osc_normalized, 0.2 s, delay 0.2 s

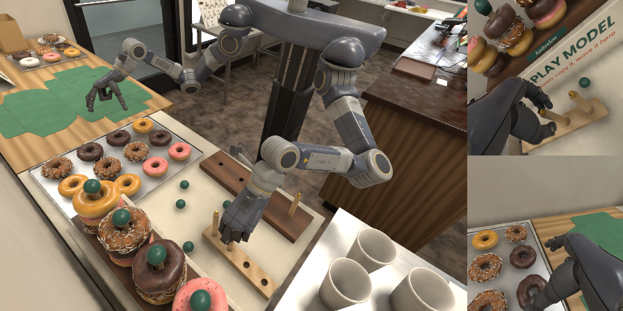R 539 -407 152, 31 39 -87, 79 -62 0, 96, tips 15 -12 123, 23 106 124, 6 106 125, -10 40 66, -21 39 59. L 587 245 122, 0 0 -100, -100 0 0, 23, tips 15 -26 124, 24 -62 126, 6 -65 125, -10 -40 66, -21 -39 59. Base. Camera 868 415 689, -60 -42 -68, -64 76 9

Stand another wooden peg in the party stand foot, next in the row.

[0.000, 0.000, 0.000, 0.000, 0.000, 0.000, -1.00, 0.000, 0.000, 0.000, 0.000, 0.000, 0.000, 0.000, 0.000, 0.000, 0.000, 0.000, 0.000, 0.000, 0.000, 0.000, 0.001, 0.001, -0.004, 0.000, 0.000, 0.000, 0.81, 0.000, -0.015, 0.000, 0.000, 0.014, 0.000, 0.000, 0.019, 0.000, 0.000, 0.000, 0.000, 0.000, 0.000, 0.000, 0.000, 0.000, 0.000]
